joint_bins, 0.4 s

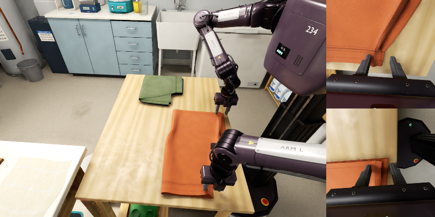R joints 75 40 -126 128 -58 -36 96, 224 -147 830, 0 0 -100, -97 25 0, 44. L joints 79 48 -112 96 -60 -10 32, 440 243 835, 0 0 -100, -97 25 0, 44. Torso joints 808. Base. Camera 681 488 1505, -14 -72 -68, -98 18 1

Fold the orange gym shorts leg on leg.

134 129 132 138 117 131 139 102 137 134 127 139 122 130 133 103 128 128 128 128
